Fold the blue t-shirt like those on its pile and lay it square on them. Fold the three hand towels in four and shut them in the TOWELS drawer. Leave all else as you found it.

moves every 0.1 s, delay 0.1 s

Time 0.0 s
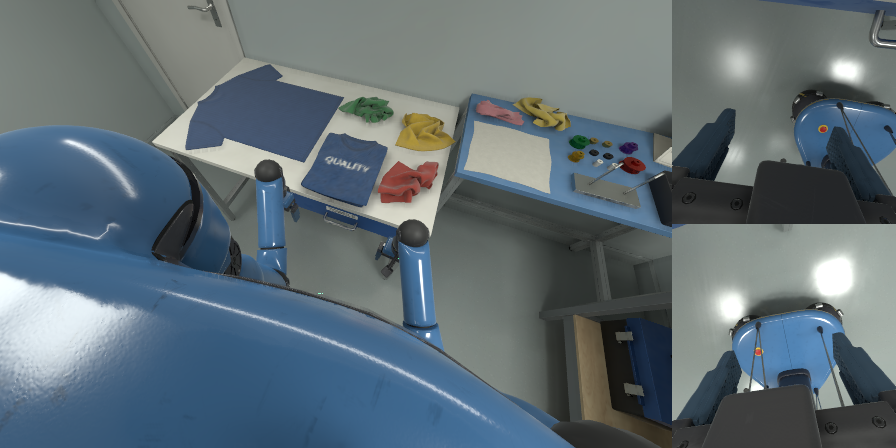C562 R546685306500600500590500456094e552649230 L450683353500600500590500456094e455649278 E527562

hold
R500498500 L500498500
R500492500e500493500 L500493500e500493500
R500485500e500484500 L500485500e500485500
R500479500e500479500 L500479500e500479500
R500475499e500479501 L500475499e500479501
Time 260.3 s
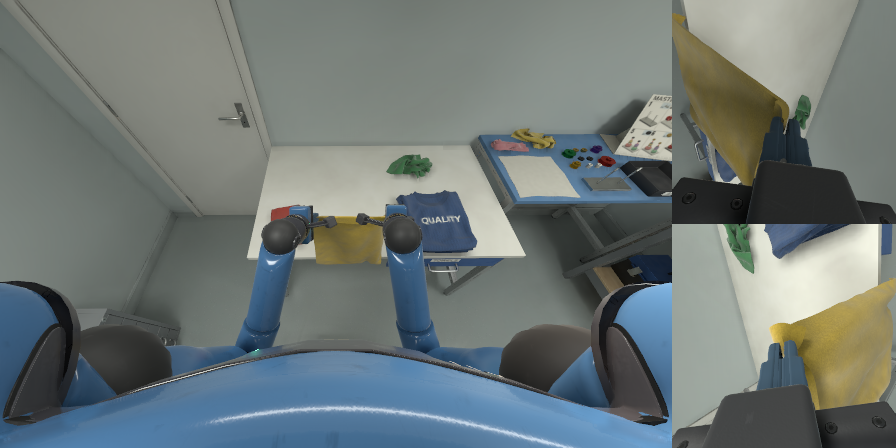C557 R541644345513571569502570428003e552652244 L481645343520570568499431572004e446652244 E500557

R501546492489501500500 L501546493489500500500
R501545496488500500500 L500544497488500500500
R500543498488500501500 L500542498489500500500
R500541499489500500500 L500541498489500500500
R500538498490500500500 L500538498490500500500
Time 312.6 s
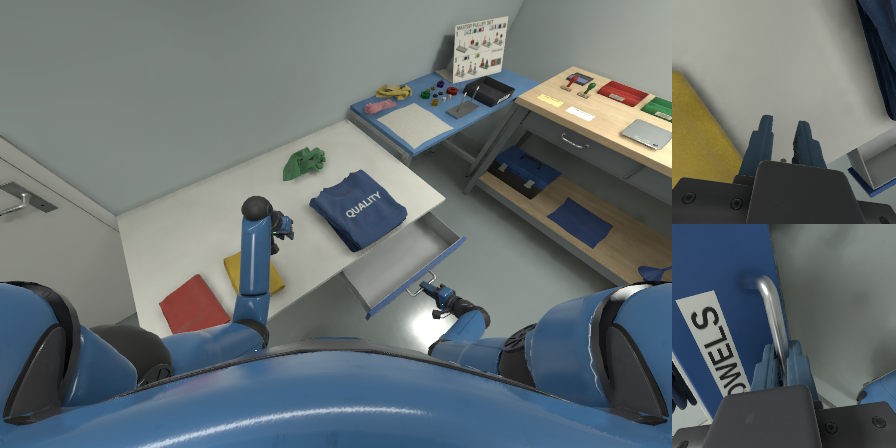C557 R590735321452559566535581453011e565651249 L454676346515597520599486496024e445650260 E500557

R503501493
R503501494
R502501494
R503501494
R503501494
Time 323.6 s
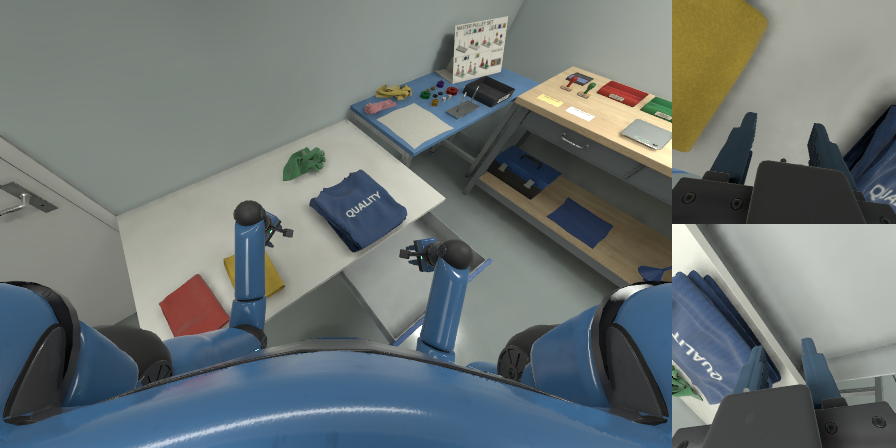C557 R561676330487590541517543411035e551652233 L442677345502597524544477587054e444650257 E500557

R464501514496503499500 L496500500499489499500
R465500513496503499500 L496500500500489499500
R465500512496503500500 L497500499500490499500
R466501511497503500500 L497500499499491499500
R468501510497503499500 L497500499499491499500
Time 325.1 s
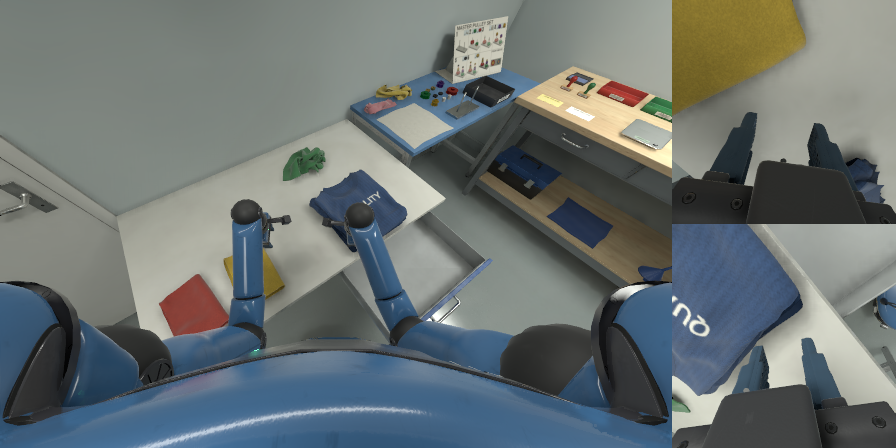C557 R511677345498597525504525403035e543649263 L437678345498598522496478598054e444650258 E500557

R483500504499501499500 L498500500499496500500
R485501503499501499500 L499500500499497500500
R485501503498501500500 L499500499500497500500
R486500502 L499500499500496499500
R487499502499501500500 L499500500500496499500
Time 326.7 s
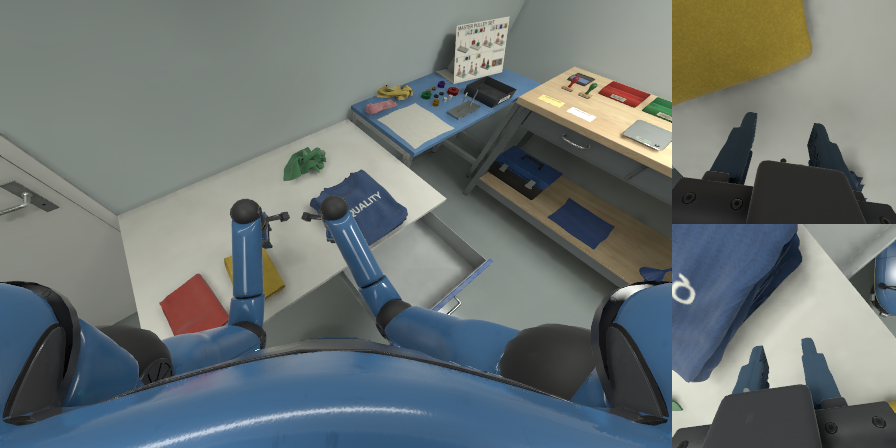C557 R497678348500598521501521402035e535645271 L436678345496598521484479597054e443650259 E500557

B511506547
B513507557
B515509564
B516510570
B517510573
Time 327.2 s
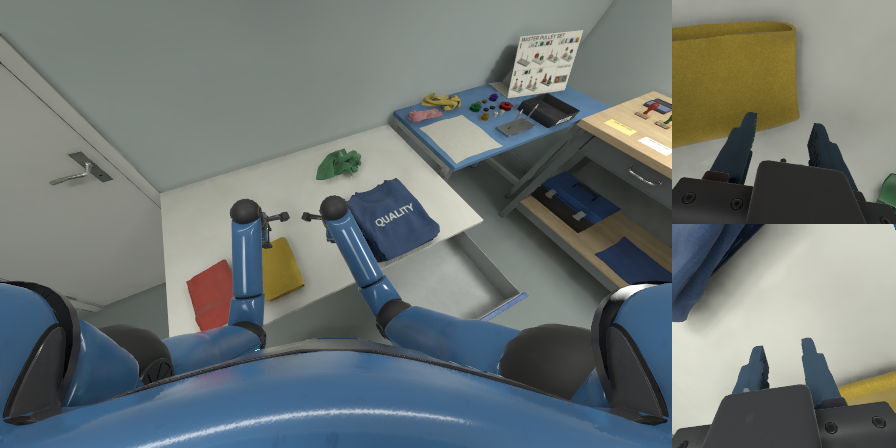C557 R497678348500598521501521402035e535645271 L436678344496598520484479597054e444650258 E500557

B517510575
B516510572
B515509567
B514508560
B512506552
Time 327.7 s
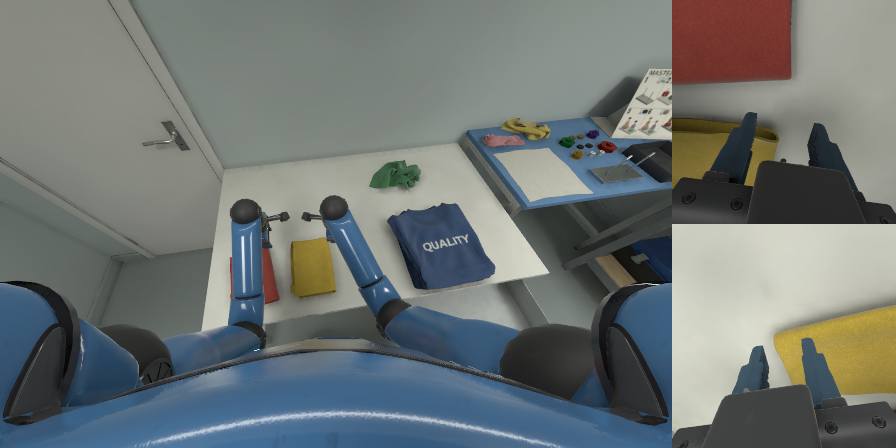C557 R497678348500598521501521402035e536645270 L436678344497598520484479597054e444650258 E500557

B509505541
B506504528
B503502514
R501499499
hold
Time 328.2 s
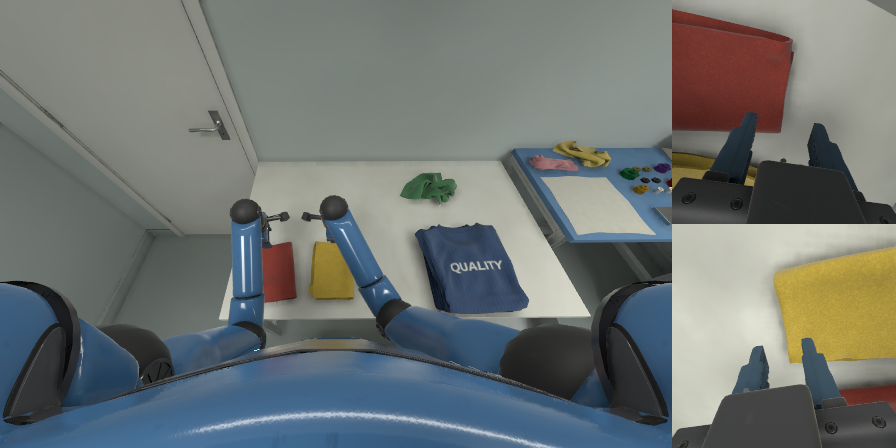C557 R497678348500598521501521402035e536645270 L436678344497598520484479597054e444650258 E500557

hold
hold
hold
R499500500500500500520 L499500500500500500505
R499502500499500500500 L500502500499500500500
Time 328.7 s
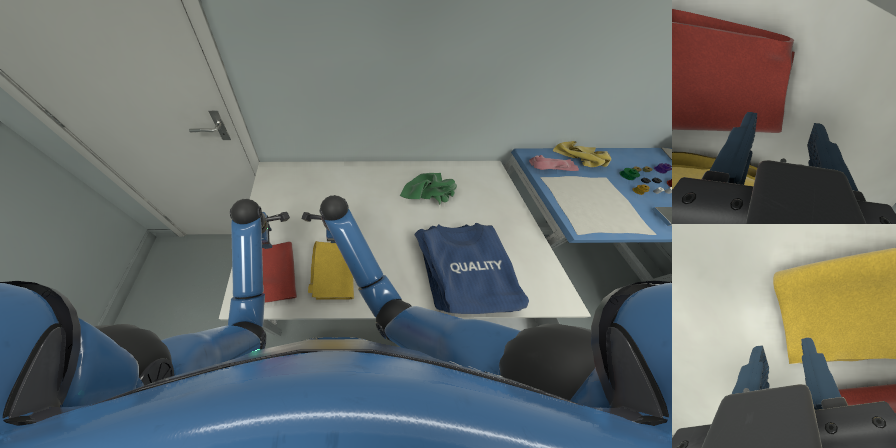C557 R497678348500598521501521402035e535645271 L436678345496598521484479597054e444650258 E500557

R500504499498500500500 L501504500498500500500
R500505500497500500500 L501505501497500499500
R499506500496500500500 L500506501496499499500
R498508500495500500500 L499508501495499499500
R497510500494500500500 L500510502494499499500
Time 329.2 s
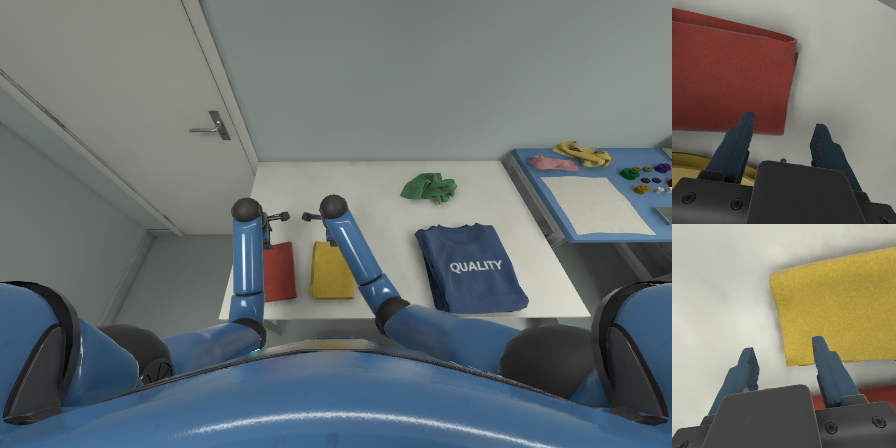C557 R496681348500599516501516401055e535645272 L436680345497599516484484597059e443650261 E500557

R498513500493500500500 L500513502493499499500
R498514500492500500500 L501514502492500499503
R498515500491500500500 L501515501492499498500
R498517499491499500500 L500516501491499498500
R499517499491499500500 L500517500491499498495
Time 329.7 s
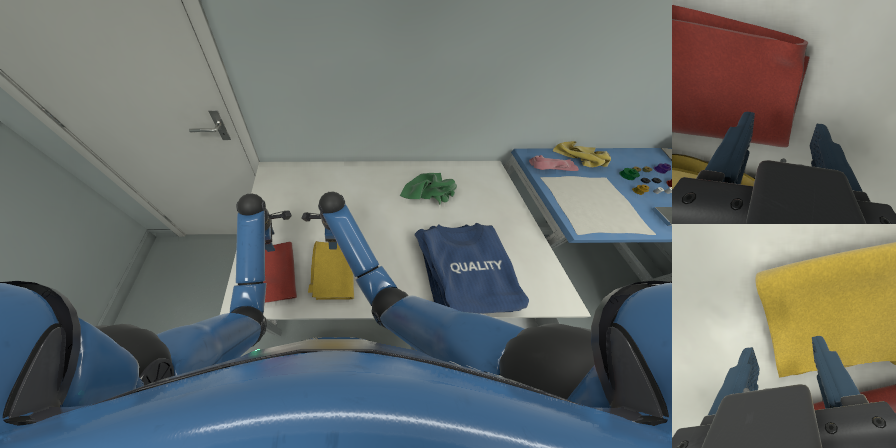C557 R495688348500600502501502400055e533642278 L436688346500600502482498598061e443648267 E500557

R500517499491500500500 L500517500491500498500
R500516500492500500500 L500516500492500499500
R500515500493500501500 L500515501493500499500
R500513500493500500500 L500513500494500499500
R500511500494500500500 L500511499494500499500
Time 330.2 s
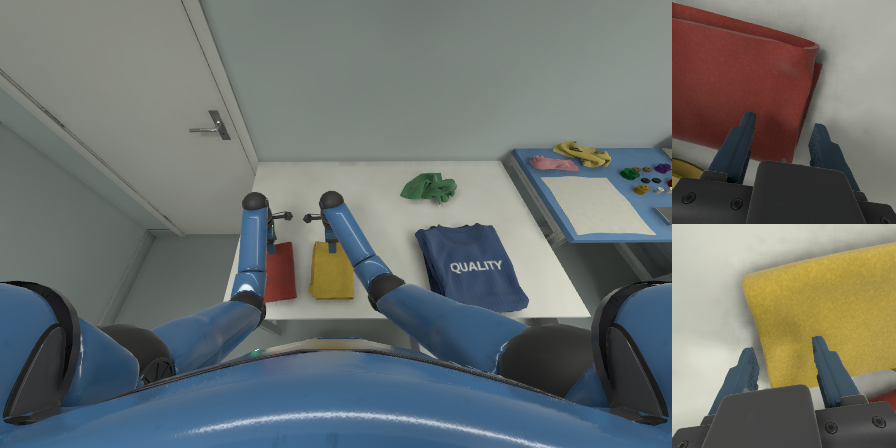C557 R495697348500599486502486401055e531638285 L436697346503599486481514597056e442645275 E500557

R500509500496500500500 L500509500495500499500
R501507500497500500500 L500508500496500499500
R500505500497500500500 L500506499
R500504500497500500500 L500505499498500500500
R500503499
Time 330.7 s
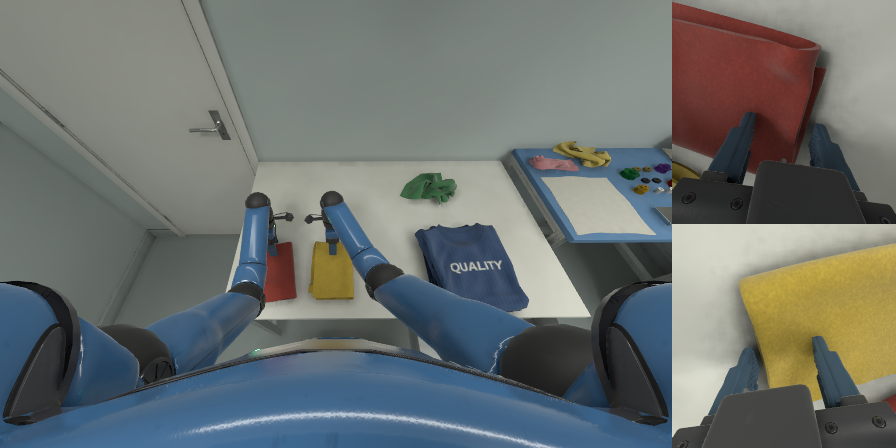C557 R495702348501597477502477403055e529634290 L436702346504597478482523596056e441643279 E500557

hold
hold
hold
R500500500 L500501500
R500502500 L500502499
R500503499 L500503499
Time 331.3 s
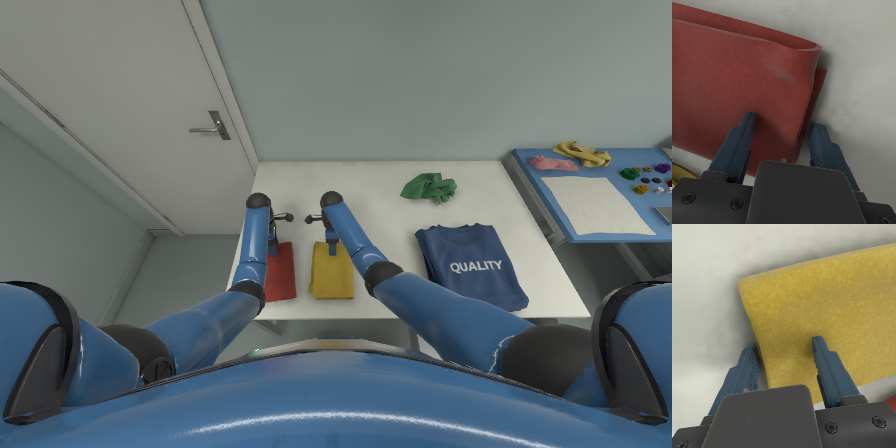C557 R495703348501597476502476403055e529633291 L436703346504597476482524595056e441643280 E500557

R500503499 L500504499
R500504498 L500504499
R500504499 L500504498
L500505498
hold
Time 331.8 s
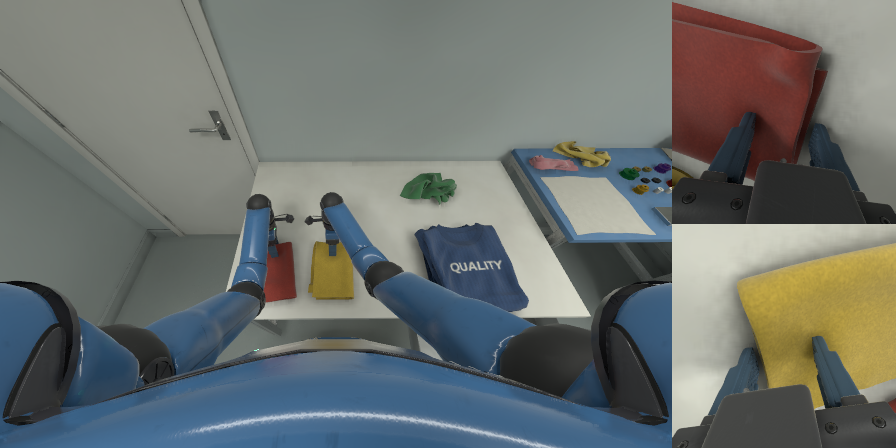C557 R495705348501597476502476403055e529633292 L436705346504597477482524595056e441643280 E500557

L500504498
hold
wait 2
R500503498499500500497 L501504498499500500497
hold
hold
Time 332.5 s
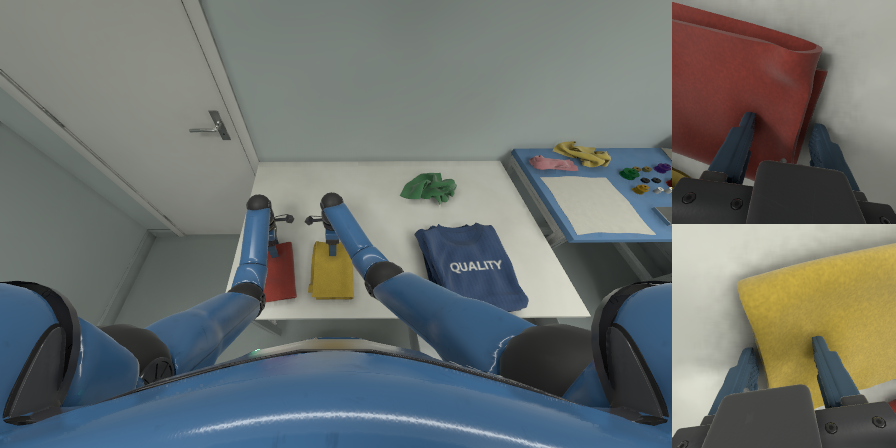C557 R495704348500597476502476403054e529633291 L436705346504597478481523596056e441643280 E500557

R500503499500500500497 L500504498498500499496
hold
R500503500499500500497 L500504498499500500497
hold
R500503500500500500497 L500503499499500500497
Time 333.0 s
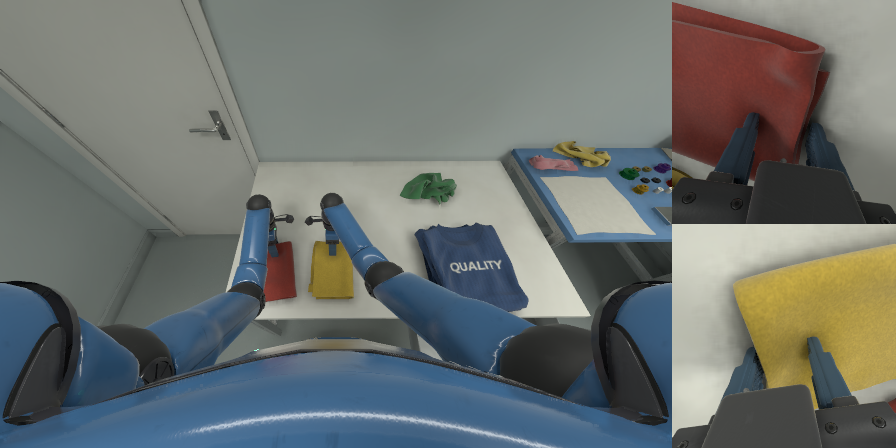C557 R495705348500597476502476403046e529633292 L436705346504597477482523596049e441643280 E500557

R500504500 L500504499
R500504500500500500497 L500504499499500500497
hold
R500503500500500500497 L500504499499500500497
hold
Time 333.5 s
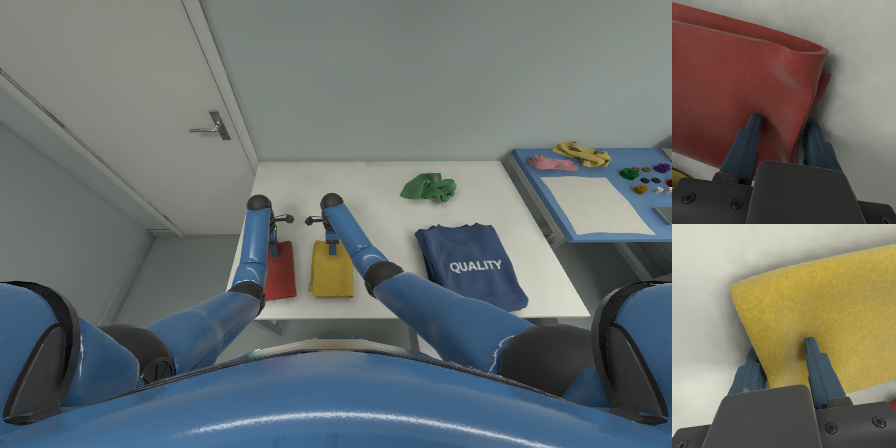C557 R495705348500597476502476403038e529633292 L436705346504597476482524595041e441643281 E500557

R501503500500500500497 L500504499500500500497
L500505499
R500504501501500500497 L500504500500500500497
hold
R500504501500500499497 L500504500500500500497
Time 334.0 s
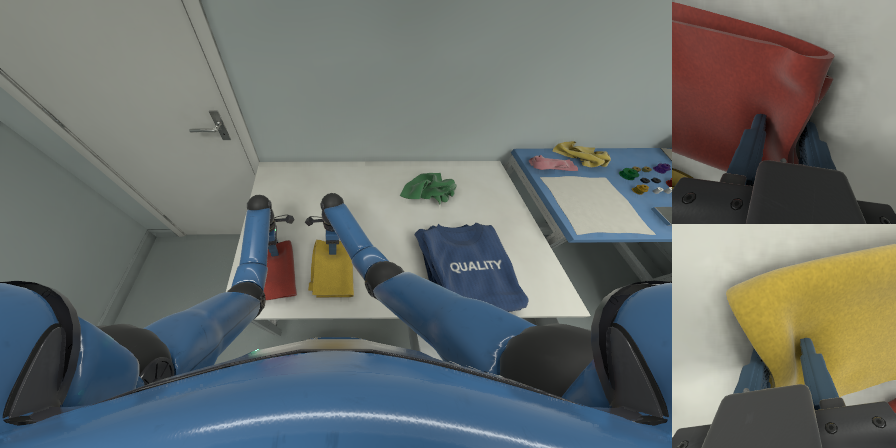C557 R495705348500597476502476403033e529634292 L436705346504597476482524595036e441643281 E500557

hold
R500504501501500500497 L500504501500500500497
hold
R501504501501500500497 L500504501501500500497
hold
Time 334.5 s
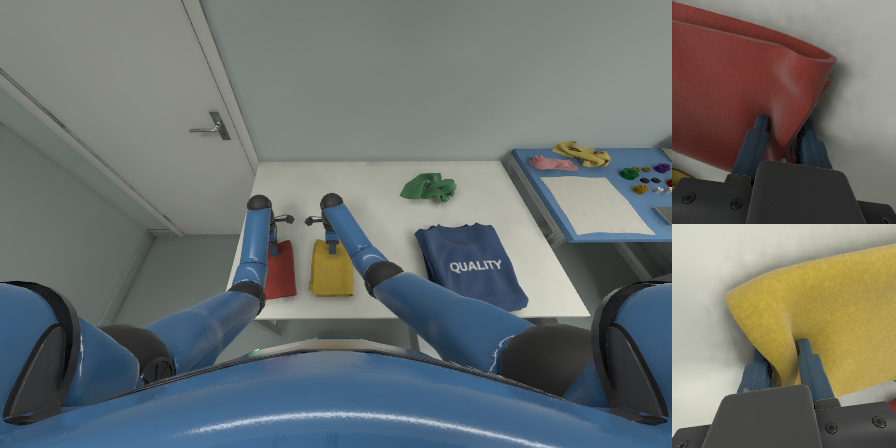C557 R495705348500597475502475403027e528633292 L436705346505597476482525595029e441643281 E500557

L499504502501500500497
hold
L500504501
hold
L500504501500500500497
L500504501500500500496
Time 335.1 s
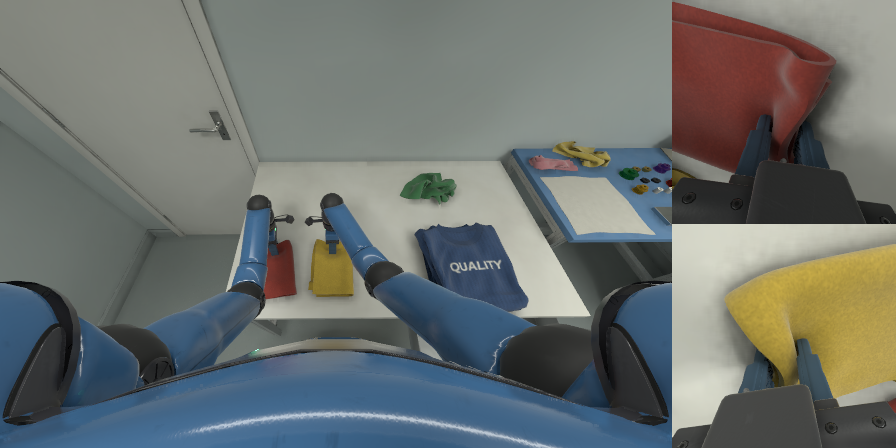C557 R495705348500597475502475403027e529633292 L436705346505597476482524595027e441643281 E500557

hold
hold
hold
R501504502501500500492 L500504501501500500492
hold
L500505501501500500492
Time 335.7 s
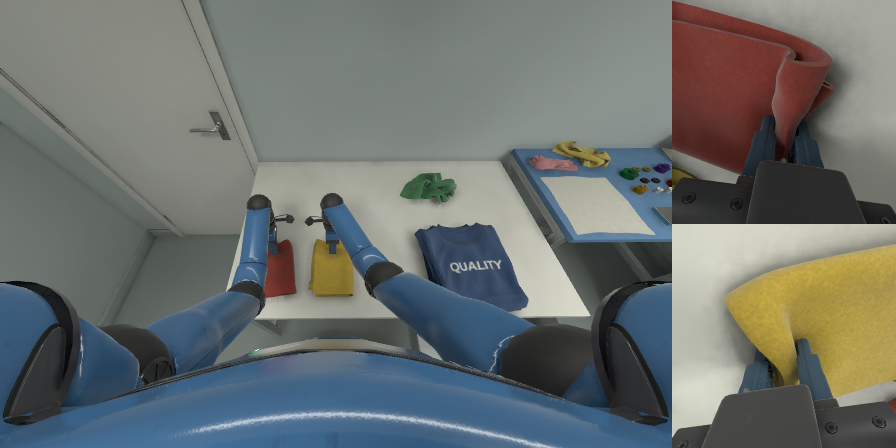C557 R495705348500597476502476403027e529634292 L436705346505597476482525595020e441643281 E500557

R500504501
hold
R500505501500500500492 L499506501500500500500
L499506501500500500492
R501506501500500499492
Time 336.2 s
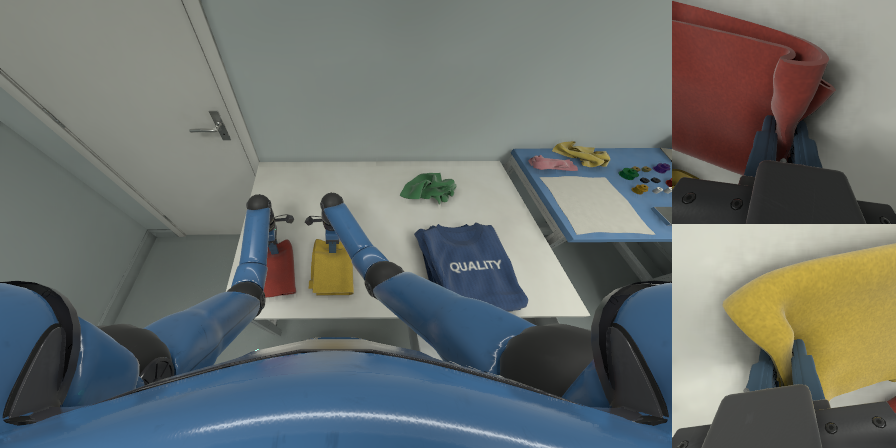C557 R495704348500597475502475403018e528633292 L436705346505597476482525595016e441643281 E500557

hold
hold
R500503501502500500500 L500503501502500501493
R500500500504500500493 L500500500504500501500
R501497500506500500492 L500497500505500501500
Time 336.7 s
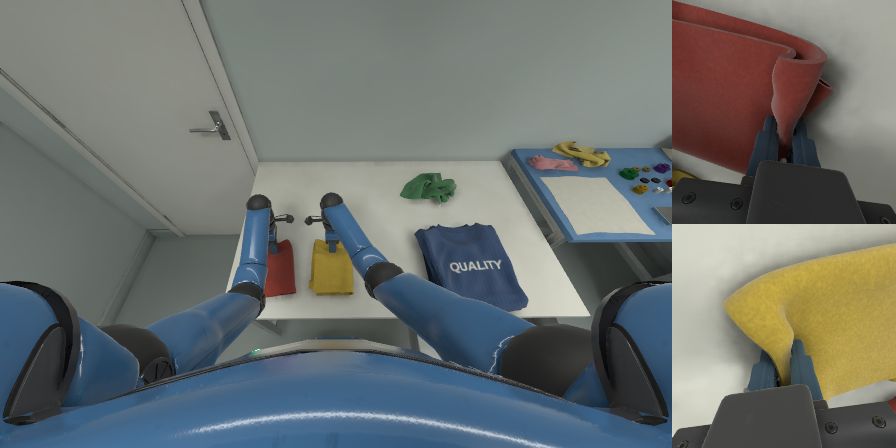C557 R494704348500597477502477403015e529634291 L437704346504597478482523596015e441643280 E500557

R501494499507500500500 L500493500506500501500
R501489499508500500500 L500489499508500502492
R500485498510500500500 L500484498509500502500
R500482497511500500494 L501481497511500502500
R500480497513500500500 L501480497512500502500
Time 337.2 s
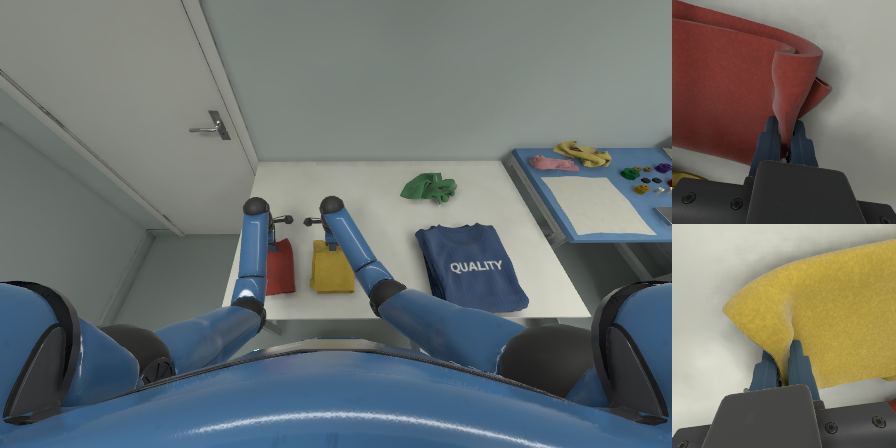C557 R495698346500600492502492400012e532640281 L437698344501600492481508598012e442647271 E500557

R500479497513500500500 L501480497513500502500
R500480497513500500500 L501480497513500502500
R500482498513500500500 L501481497512500502500
R500484498511500500500 L501483498511500502500
R500486498509500500500 L500486498509500502500
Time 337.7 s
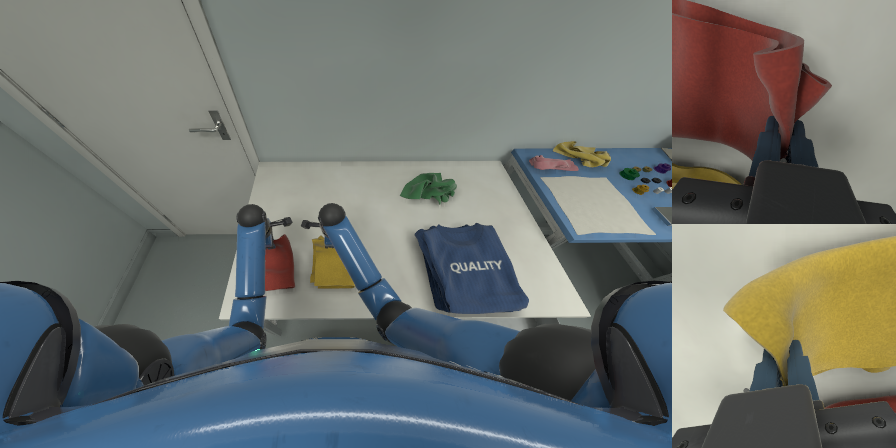C557 R495687345500599516501516401012e536646270 L437687343497599516481484597012e444650258 E500557

R501489498508500500500 L500489498508500502500
R500492498506500500500 L501492499506500501500
R500494498505500500500 L501494499505500501500
R500497500
L500499500
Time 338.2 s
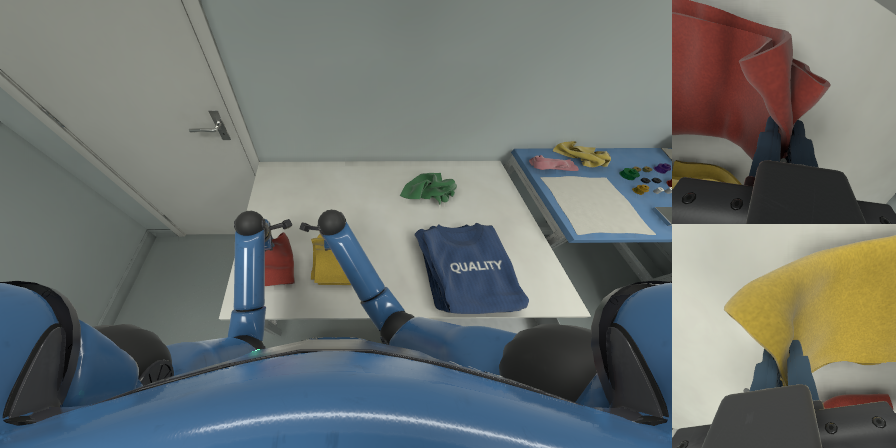C557 R495682344500596528501528404012e538648264 L437682342495596527482472594012e445651251 E500557

R500499501501499499500
R500500500
hold
hold
hold
R500496500502500500500 L500496500502500500500
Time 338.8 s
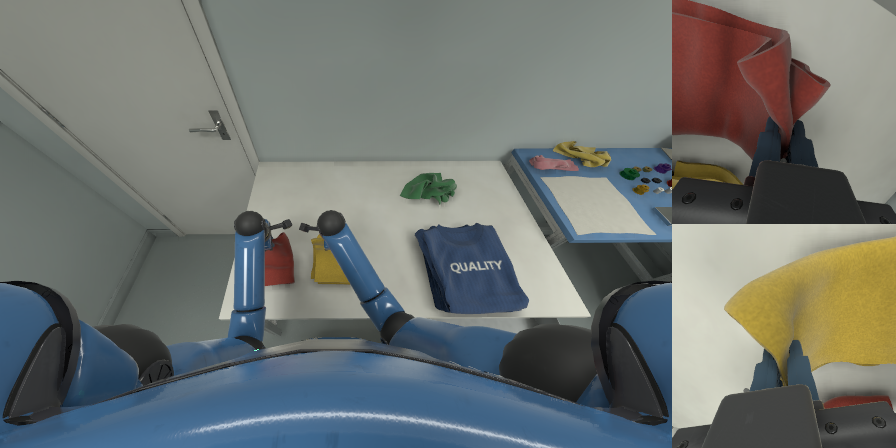C557 R495682344500596528502528404012e538648264 L437682342495596527482472594012e445651251 E500557

R500492500503500500500 L500492500504500500500
R500490500505500500500 L500490499505501501500
R500488500506500500500 L500489499506501501500
R501486500506499500500 L501486500507501501500
R501483500507499500500 L501483501508501501500
